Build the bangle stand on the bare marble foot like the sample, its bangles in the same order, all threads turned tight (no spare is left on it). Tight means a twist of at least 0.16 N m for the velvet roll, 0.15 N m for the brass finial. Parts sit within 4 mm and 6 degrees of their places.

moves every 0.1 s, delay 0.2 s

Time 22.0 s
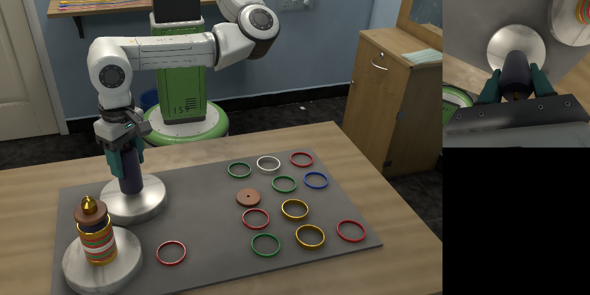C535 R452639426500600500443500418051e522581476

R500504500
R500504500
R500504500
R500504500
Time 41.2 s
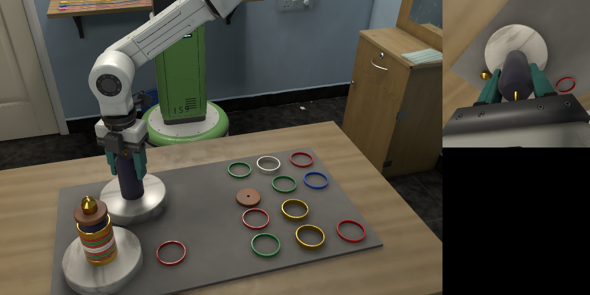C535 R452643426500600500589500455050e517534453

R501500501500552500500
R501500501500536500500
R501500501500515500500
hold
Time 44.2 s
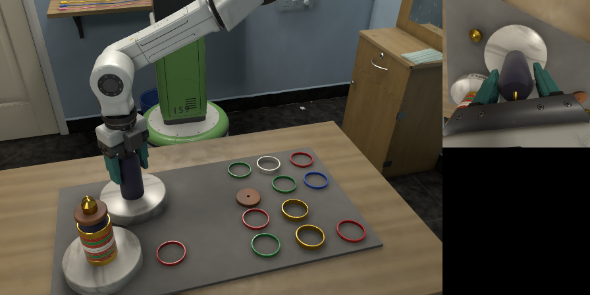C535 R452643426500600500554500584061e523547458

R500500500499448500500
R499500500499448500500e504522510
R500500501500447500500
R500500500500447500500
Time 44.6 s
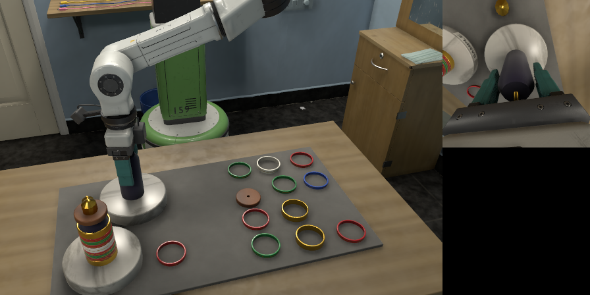C535 R452643426500600500479500598061e525555462

R500500500500448500500
R500500500500448500500
R500500501500447500500
R500499500499447499500
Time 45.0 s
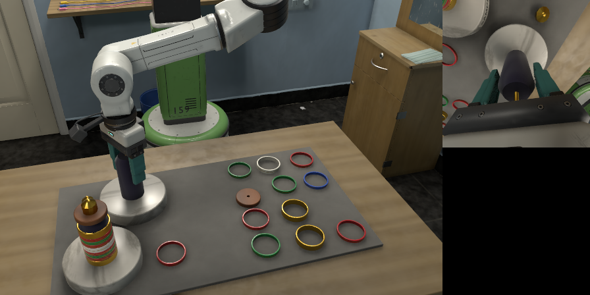C535 R452643426500600501417500555061e526564466

R500499500500448499500e496525513
R500500500500453500460
R500501500500471500460
R500500500500490500460
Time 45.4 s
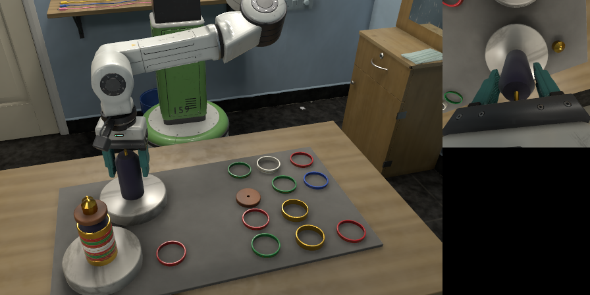C535 R452643426500600501400500491061e525571470

hold
R500499501500500500460
R500500501500500499460
R500500501500505499490
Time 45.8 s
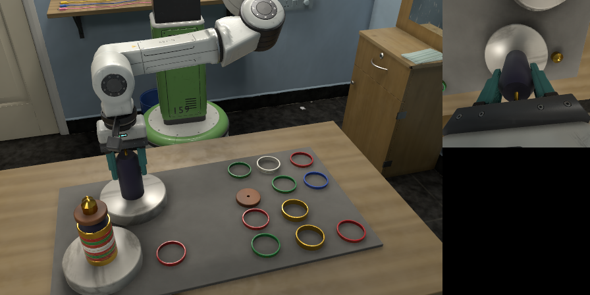C535 R452643426500600500403500474050e524575472

R500500501500525500490
R501500501500545500490
R501500501500554500500
R500500501500555500500
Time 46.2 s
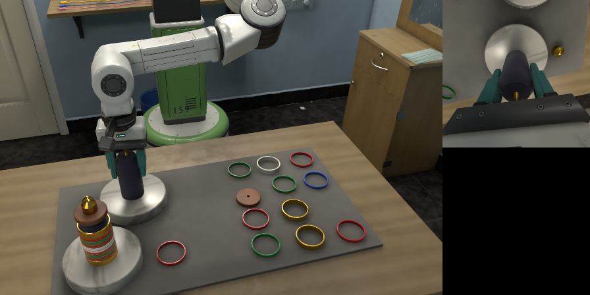C535 R452643426500600500400500507050e525570469

R500500501500555500500
R500500501500555500500
R501500501500555500500
R501500501500555500500
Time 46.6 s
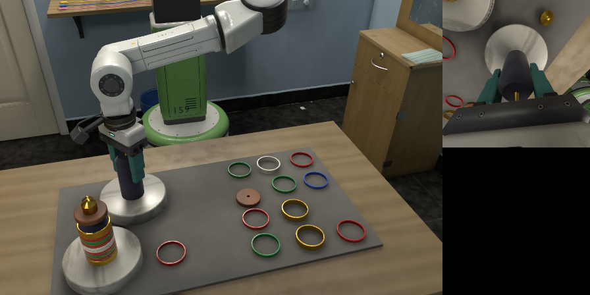C535 R452643426500600500436500577050e525560464

R501500501500555500500
R500500501500555500500
R500500501500555500500e497483493
R500500501500554500500
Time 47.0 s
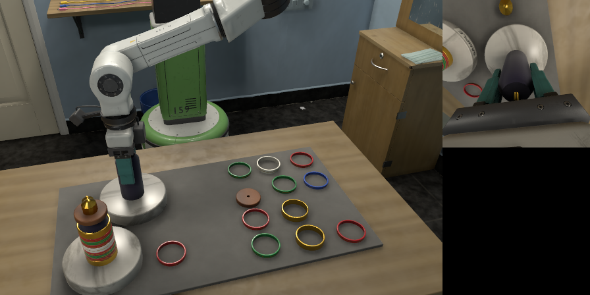C535 R452643426500600500502500600050e524553461

R501500501500554500500
R501500501500555500500
R501500501500555500500
R500500501501553500500
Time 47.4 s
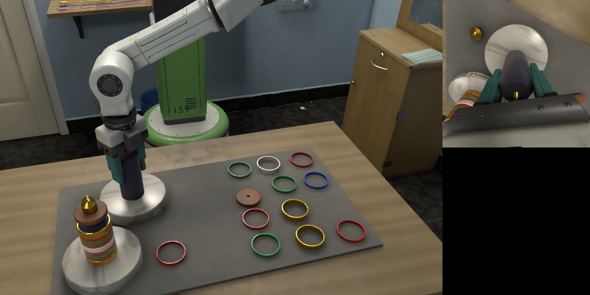C535 R452643426500600500580500560050e521543457

R500500501500547500500
R501500501500540500500
R501500501500533500500
R501500501500528500500
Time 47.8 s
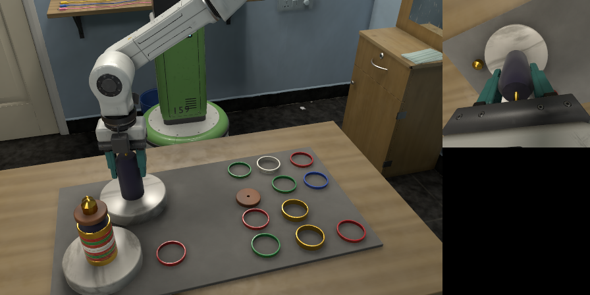C535 R452643426500600500600500494050e518537454

R501500501500524500500
R501500501500521500500
R501500501500519499500
R501500501500515499500
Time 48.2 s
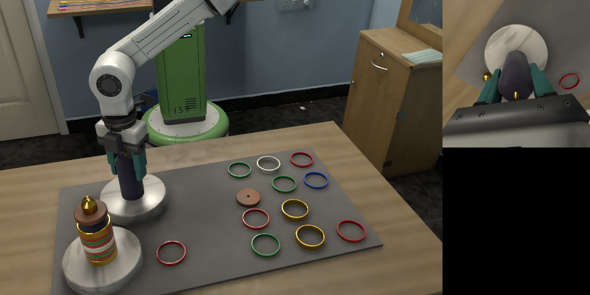C535 R452643426500600500591500458050e517534453

R501500501500509500500
hold
hold
R501500501500501499500
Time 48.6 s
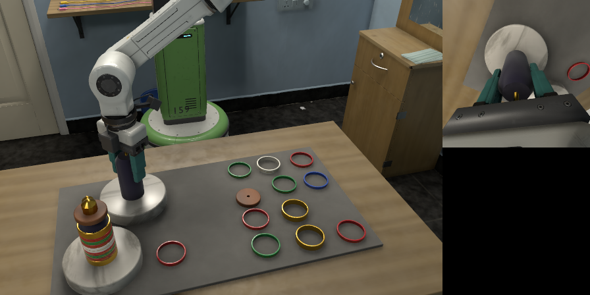C535 R452643426500600500584500446050e516533453

R501500501500505499500
R501500501500509500500
Re500501500
R501500501500503499500
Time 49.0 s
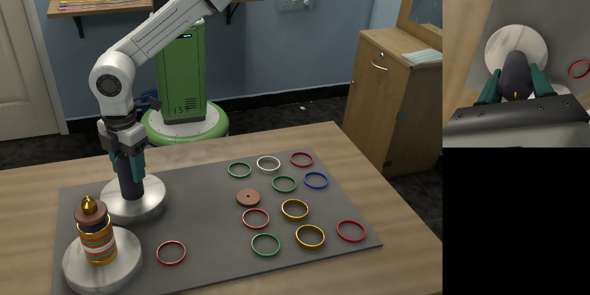C535 R452643426500600500580500440050e516532453

hold
hold
R501500501500500499523
hold
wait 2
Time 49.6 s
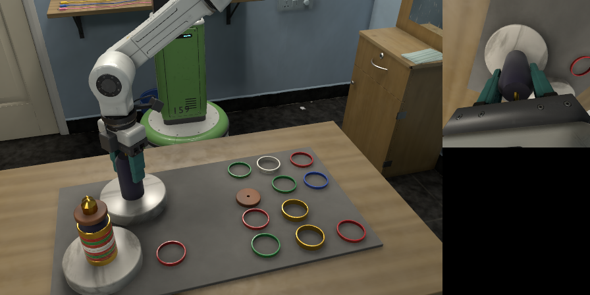C535 R452643426500600500579500438050e516533453

hold
R499499500500500500500
hold
hold
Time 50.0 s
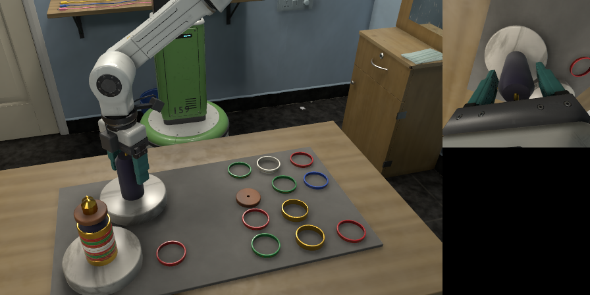C535 R452643426500600500579500438073e516533453

R500495500
R500487500
R500475500
R500464500
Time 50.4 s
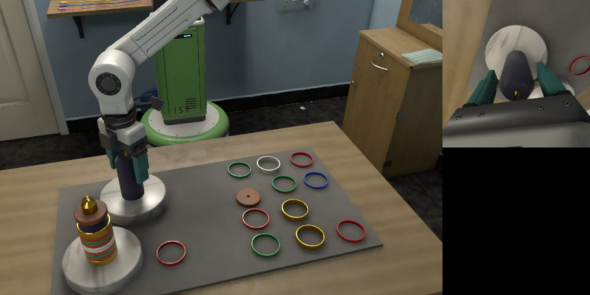C535 R452640426500600500579500438073e516531453

R500457500
R500455500
R500461500
R500472500
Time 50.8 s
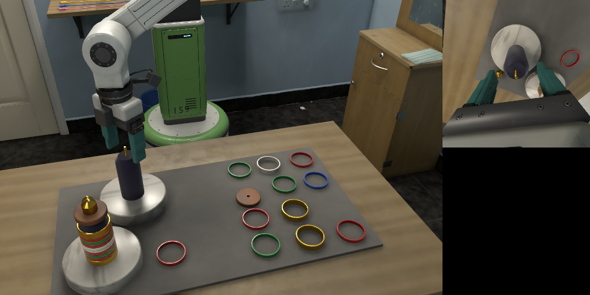C535 R452623426500600500579500438073e519518454

R500484500
R500493500
hold
hold
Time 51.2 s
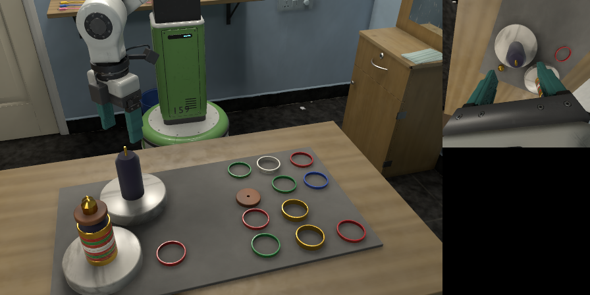C535 R452615426500600500579500438073e520512455

hold
R499500501
R498500502501499501500
R498501503501498501500
R497502503502496502500
R496503505503495502500
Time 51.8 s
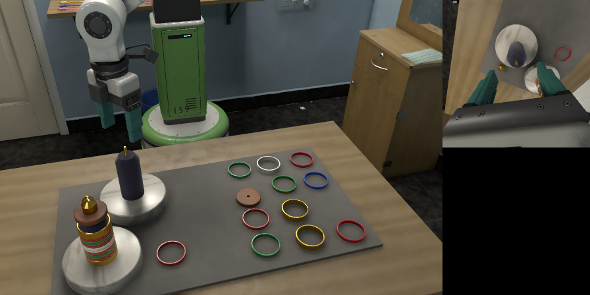C535 R452615427499600501579501439073e520512455

R495504506503494503500
R493505508504492504500e505511501
R492505509505491505500e505513501
R491505510506490505500e505514501
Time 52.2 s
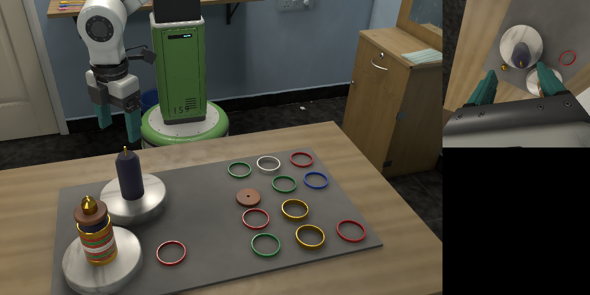C535 R450617429495600505584506446073e521516455

R489504511507488505500e507514502
R488504512508487506500
R487505513509486506500
R485504514509485507500
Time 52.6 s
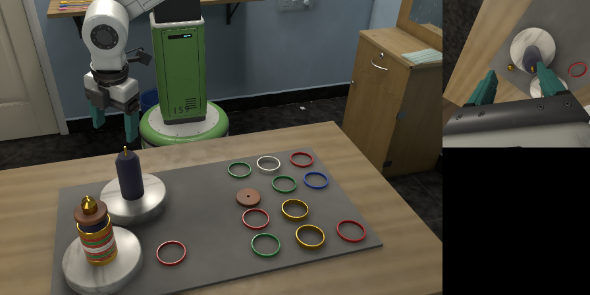C535 R446619433487598513591517462073e524522456

R484503514510484507500
R483502514512483507500e508524505
R481501514514481508500
R480499514515480508500
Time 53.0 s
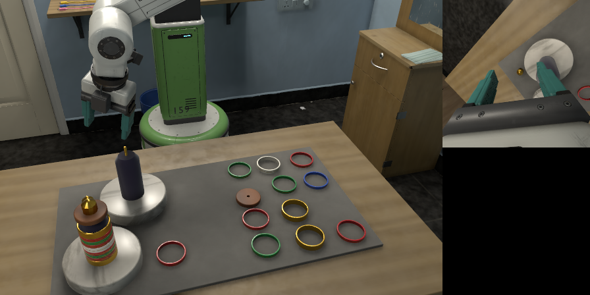C535 R440621439475595521594529483073e525527457

R478497514516480508500
R477495513517479508500e507526508
R477493512519478508500e508530510
R476489511521478509500e507530511
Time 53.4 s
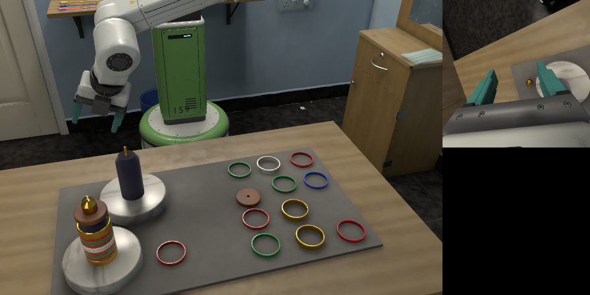C535 R430620445455583532589540522073e529540460

R475486509523478509500e506530512
R476484507525478509500e505530513
R476482504526478510500e504531514
R477479501528478510500e504532516
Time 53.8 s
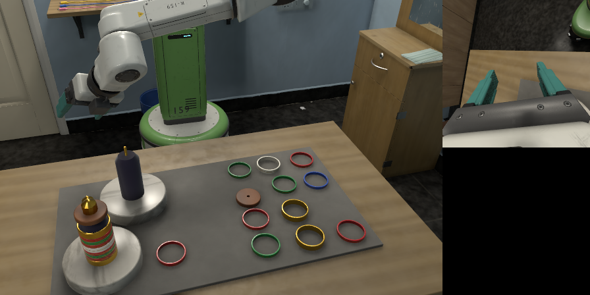C535 R421616449437568537573537557073e531549464

R479476498530478510500e503533518
R481472495532479511500e502534520
R483470491534480513500e500534521
R487468487536481514500e498534522
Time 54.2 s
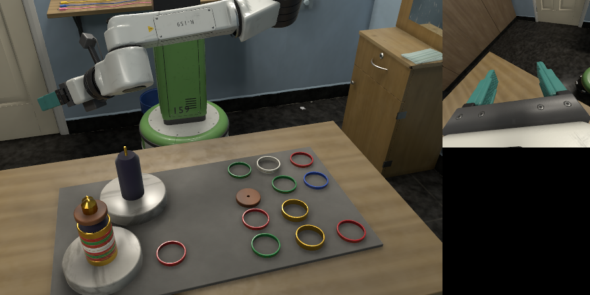C535 R411608450416542536545514588073e533562470

R491466483537482514500e496534523
R495465480538484516500e494535525
R501465476540486518500e492535526
R507465473541488520500e490534527
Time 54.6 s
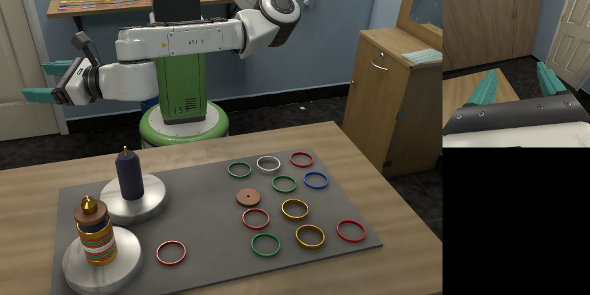C535 R405592443402504520517463591073e532580482

R513466470541490522500e487533528
R519468467541491524500e484532529
R526471465542493527500e482531530
R533474464541496530500e479530530
